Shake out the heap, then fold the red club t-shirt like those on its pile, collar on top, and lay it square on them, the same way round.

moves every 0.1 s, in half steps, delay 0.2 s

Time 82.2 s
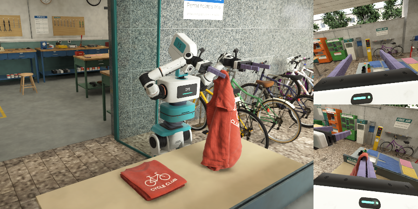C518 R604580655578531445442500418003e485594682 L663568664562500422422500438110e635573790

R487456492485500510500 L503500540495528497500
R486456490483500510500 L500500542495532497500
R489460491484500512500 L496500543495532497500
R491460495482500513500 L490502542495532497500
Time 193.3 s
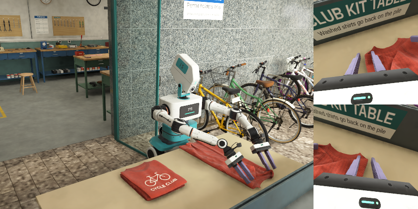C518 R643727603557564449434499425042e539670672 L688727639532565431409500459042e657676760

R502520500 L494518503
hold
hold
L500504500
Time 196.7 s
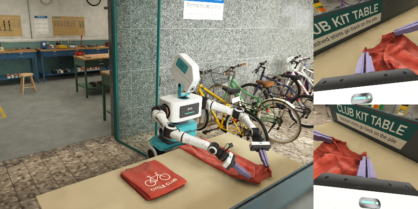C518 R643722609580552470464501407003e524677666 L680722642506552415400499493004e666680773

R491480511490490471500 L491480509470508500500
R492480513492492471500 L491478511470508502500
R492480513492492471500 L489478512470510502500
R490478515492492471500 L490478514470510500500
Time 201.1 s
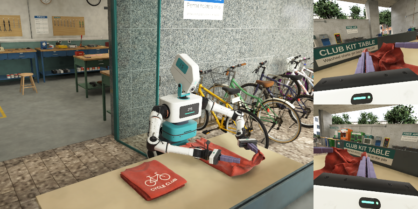C518 R631705625590495457457500410003e497699669 L669705656514496401401500486004e672692796

R469478522497516496500 L486478534496484499500
R464478529497518496500 L483476541496482499500
R462480533497518496500 L478478545494482499500
R463480537495518497500 L478480545494482499500
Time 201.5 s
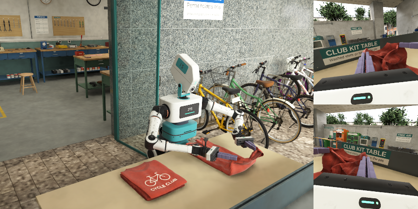C518 R627702628587493451451500413003e494697668 L668702661522494403402500478004e673691797

R463484537495518497500 L476484546496482499500
R465486537497518496500 L476486544496482499500
R472490530497514496500 L481490535496486499500e497504494
R481494521498510498500 L487494524498490498500e497504494
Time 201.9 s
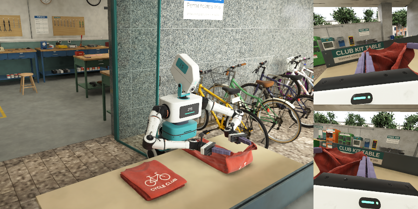C518 R617697637578490438438499422003e490697669 L662697672536490407407500463004e673692800

R491498511 L493498511e498506498
Le500500498
hold
hold
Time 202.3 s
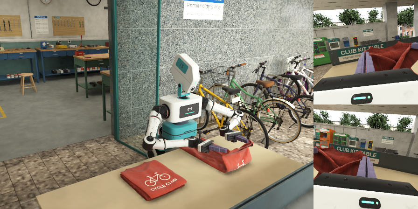C518 R614696641574488434433499425003e490699670 L659696677542488410409500458004e673693799

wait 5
B498500500
B492500500
B483500500
B472500500
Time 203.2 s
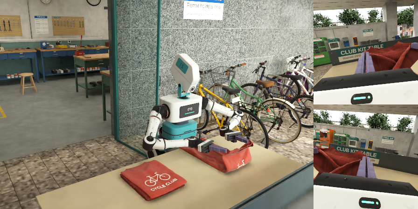C518 R614696642574488434433499425003e490699670 L659696677542488410409500458004e673693799

B461500500
B452500500
B446500500
B441500500
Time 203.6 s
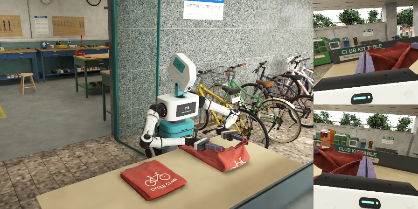C518 R607696651574488434434499425003e483699679 L653697686542488410409500458004e666693808

B437500500
B435500500
B435500500
B436500500
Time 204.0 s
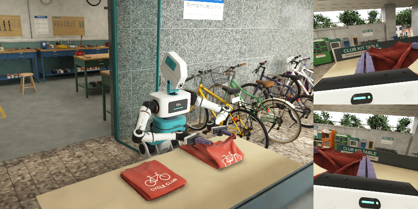C518 R591696672574488434433499425003e468699700 L637696707542488410409500458004e650693829

B440500499
B446500499
B453500500
B461500500
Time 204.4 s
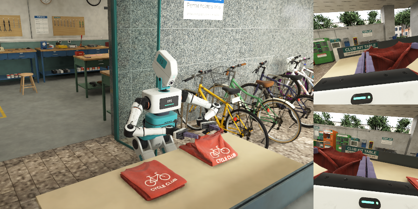C518 R574696695574488434433499425003e451699723 L620696730542488410409500458004e634693852

B470500500
R500502498 B481500500
B492500500
hold
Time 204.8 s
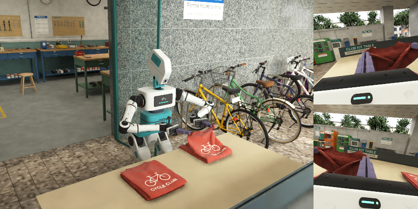C518 R563696709574488434433499425003e440699737 L609696744541488410409500458004e623693866

hold
hold
hold
hold
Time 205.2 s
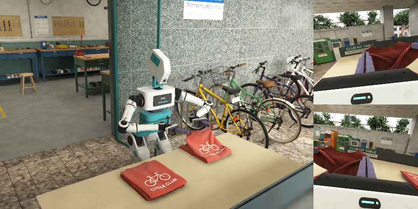C518 R562696710574488434433499425003e439699739 L608696745541488410409500458004e622693868

hold
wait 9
R497506505498500498500 L497506506498500498500
R491514511497500496500 L492514513495500497500
R486524518495500493500 L488522518492500497500
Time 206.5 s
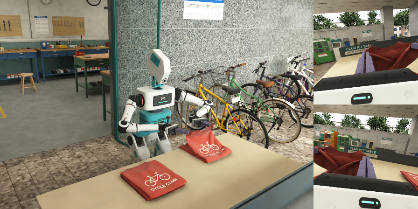C518 R562696710574488434433499425003e439699739 L608696746541488410409500458004e622693868

R483528523493500491500 L485528522490500497500
R483530524493500491500 L485532524489500495500
R485532524493500491500 L487530522489498495500
R485532522493500491500 L487532522489498495500
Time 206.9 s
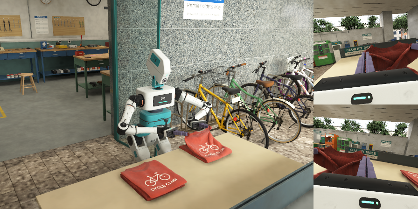C518 R559702715574481435434500425003e437703741 L605702750541481411409500459004e620697870

R483532521493500491500 L487532522491500495500
R483532521493500491500 L487532522491500495500
R485534520493500491500 L487532520489500495500
R487534522493500493500 L487532520489500495500
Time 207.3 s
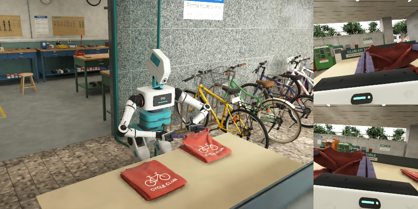C518 R555709720572473436434500425003e436709745 L602709755540473412409500458004e618704872

R487534522493500493500 L489534520489500495500
R486534518493502491500 L489536520489498495500e487522494
R486534518491502491500 L489534520489498495500
R486534518491500491500e514518512 L491534519489500495500
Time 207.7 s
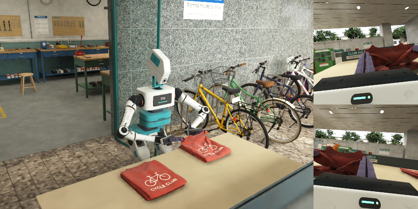C518 R552716724570465438434500425003e436715748 L599716760539464415409500458004e615710872

R488534516491500491500 L490534517487500494500
R491528511493500491500 L492528513489500495500
R493520507495500495500 L495520509494498497500
R497510505 L499508504
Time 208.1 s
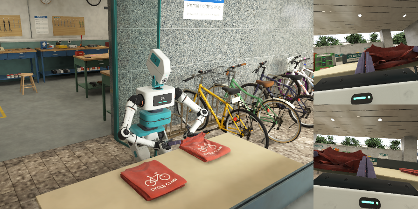C518 R549724728567455441434500425003e438719751 L597724763537455419409500459004e611715870

L498504502500500500500
hold
hold
hold
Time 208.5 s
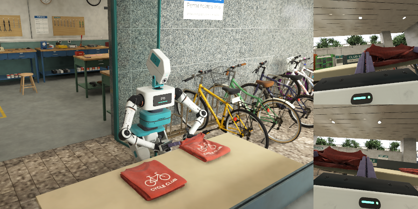C518 R549725729567453442434500425003e439721753 L596725764537453420409500458004e609717869

hold
hold
R500500498
R500500498500500498500
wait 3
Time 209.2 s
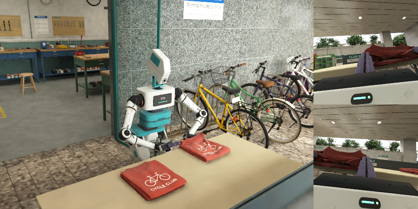C518 R549725729566453442434500425003e440721753 L596725764537453420409500458004e609717870

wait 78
R505500493 L507498493
R510500486 L512496486
R512498484502502502500 L514496482
R510498485 L512498484
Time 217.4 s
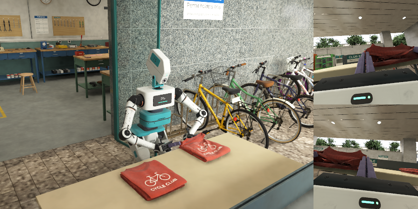C518 R549725728566453442434500425003e440721752 L597725763537453420409500458004e609717869

L507498491498500502500
R501502496
hold
R500500500 L502502500
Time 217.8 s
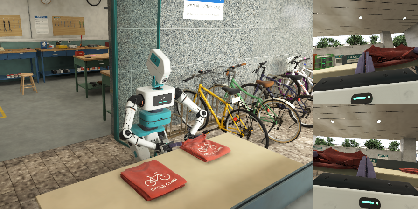C518 R551725725566454441434500425003e441721752 L599725761537453420409499459004e609716868

hold
hold
R500500500500500500521 L500500500500500500520
hold
L500500500
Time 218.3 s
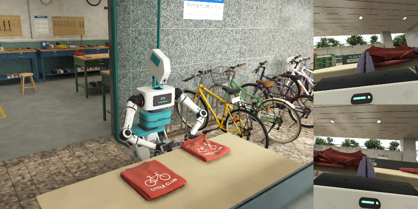C518 R551725725566454441434500425003e441721752 L599725761537453420409499459004e609716868

hold
hold
hold
R500500500
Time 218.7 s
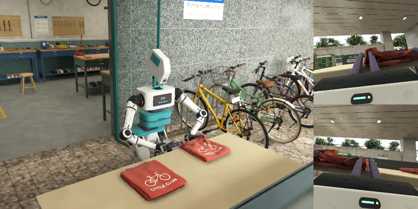C518 R551725725566454441434500425024e441721752 L599725761537453420409499459022e609716868

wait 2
R489502508 L496502513
R478504515 L491502525
R472504518 L490502532
R474502518 L490504532
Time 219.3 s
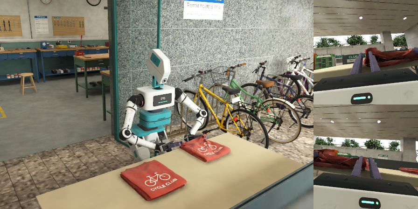C518 R550725726566454441434500425024e441721752 L599725762537453420409499458024e609717868

R474504518 L490504532
R476504517 L492502527
R485502510 L494500517
hold
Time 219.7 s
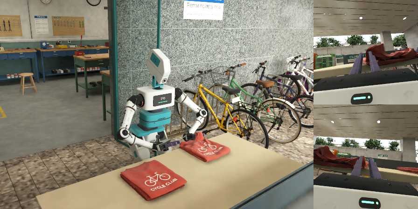C518 R544726730566454441434500425024e436721753 L596726769537453420409499459024e610717873

hold
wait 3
L502500498
hold
hold
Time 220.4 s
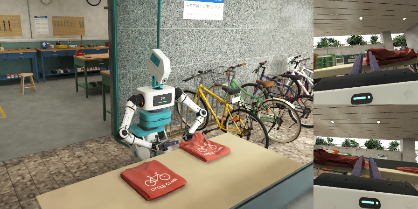C518 R543726731566454441434500425024e434721754 L596726771537453420409499459024e610717875

hold
R494494501506498501500 L497502508503500504500e504496501
R490488503514496502500 L494504517505500509500
R486482504523496503500e470474488 L491506525508500517500
